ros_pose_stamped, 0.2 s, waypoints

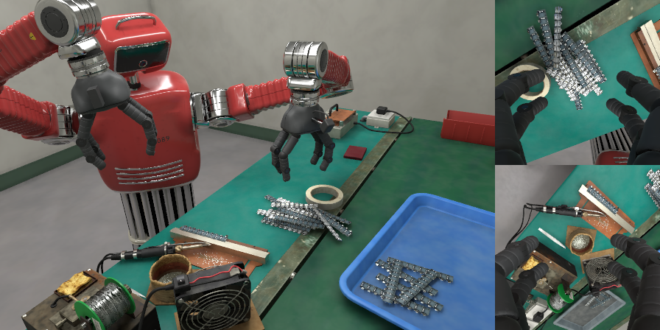R 547 19 268, -1 16 -99, -2 99 16, 81, tips 18 -51 147, 18 45 147, -18 45 147, -18 -45 147. L 498 379 159, 1 -2 -100, 26 -97 2, 80, tips 18 52 147, 18 -45 146, -18 -45 146, -18 45 146. Camera 1190 141 538, -88 14 -45, 19 98 -5
right_pose: {position: {x: 0.5467, y: 0.0187, z: 0.2681}, orientation: {x: 0.008, y: -0.997, z: -0.082, w: 0.003}}
right_gripper: {position: 0.0807}
right_thumb: {thumb_x: 0.0184, thumb_y: -0.0514, thumb_z: 0.1470}
right_index: {index_x: 0.0184, index_y: 0.0453, index_z: 0.1470}
right_middle: {middle_x: -0.0184, middle_y: 0.0453, middle_z: 0.1470}
right_ring: {ring_x: -0.0184, ring_y: -0.0453, ring_z: 0.1470}
left_pose: {position: {x: 0.4981, y: 0.3790, z: 0.1588}, orientation: {x: 0.991, y: 0.132, z: 0.005, w: 0.009}}
left_gripper: {position: 0.0803}
left_thumb: {thumb_x: 0.0184, thumb_y: 0.0516, thumb_z: 0.1469}
left_index: {index_x: 0.0184, index_y: -0.0446, index_z: 0.1456}
left_middle: {middle_x: -0.0184, middle_y: -0.0446, middle_z: 0.1456}
left_ring: {ring_x: -0.0184, ring_y: 0.0446, ring_z: 0.1456}

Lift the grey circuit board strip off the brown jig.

right_pose: {position: {x: 0.5491, y: 0.0265, z: 0.2623}, orientation: {x: 0.016, y: -0.988, z: -0.152, w: 0.007}}
right_gripper: {position: 0.0513}
right_thumb: {thumb_x: 0.0184, thumb_y: -0.0380, thumb_z: 0.1470}
right_index: {index_x: 0.0184, index_y: 0.0276, index_z: 0.1470}
right_middle: {middle_x: -0.0184, middle_y: 0.0276, middle_z: 0.1470}
right_ring: {ring_x: -0.0184, ring_y: -0.0277, ring_z: 0.1470}
left_pose: {position: {x: 0.5033, y: 0.3190, z: 0.1421}, orientation: {x: 0.975, y: 0.221, z: 0.011, w: 0.021}}
left_gripper: {position: 0.0498}
left_thumb: {thumb_x: 0.0184, thumb_y: 0.0372, thumb_z: 0.1377}
left_index: {index_x: 0.0184, index_y: -0.0265, index_z: 0.1305}
left_middle: {middle_x: -0.0184, middle_y: -0.0265, middle_z: 0.1305}
left_ring: {ring_x: -0.0184, ring_y: 0.0265, ring_z: 0.1305}
